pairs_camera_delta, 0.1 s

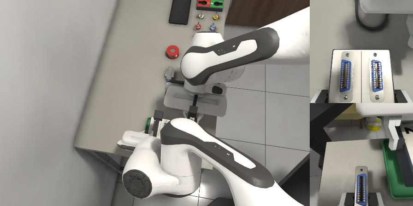R 124 56 817, -11 93 36, -97 -18 17, 17. L 11 109 796, 18 -24 95, 98 16 -14, 75. Camera 852, -7 -40 -91

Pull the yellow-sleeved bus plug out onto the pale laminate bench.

R: position x=-3 y=+14 z=+29 rotation rx=+2.2 ry=-0.1 rz=+1.0 grip=-16 | L: position x=-9 y=+1 z=+0 rotation rx=-0.9 ry=-0.1 rz=+0.1 grip=-10
